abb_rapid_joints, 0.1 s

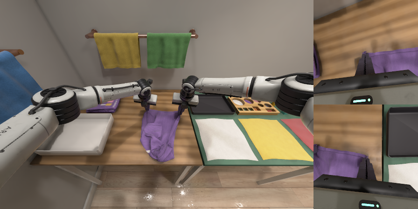R joints 89 23 -112 73 -95 61 63, 597 -149 825, 22 0 -98, -16 -99 -3, 3. L joints 79 9 -101 57 70 -61 -134, 648 64 809, 35 0 -94, -16 -99 -6, 3. Torso joints 372. Base. Head 0 45. Camera 152 -1 1343, 71 0 -71, 0 -100 0
T_ROB_R: MoveAbsJ [89.4,23.3,-112.0,73.4,-94.9,60.8,63.3], vmax, fine, tool0;
T_ROB_R: g_MoveTo 2.6;
T_ROB_L: MoveAbsJ [79.3,8.8,-100.7,56.5,70.2,-61.4,-133.9], vmax, fine, tool0;
T_ROB_L: g_MoveTo 2.8;
Set_torso [371.9];
Set_base [0.0,0.0,0.0];
Set_head [0.1,45.1];

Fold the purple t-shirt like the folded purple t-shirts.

T_ROB_R: MoveAbsJ [90.9,23.8,-112.1,75.8,-96.5,60.6,63.6], vmax, fine, tool0;
T_ROB_R: g_MoveTo 3.7;
T_ROB_L: MoveAbsJ [81.4,14.1,-100.4,65.1,69.1,-63.1,-128.9], vmax, fine, tool0;
T_ROB_L: g_MoveTo 0.5;
Set_base [0.1,0.0,0.0];
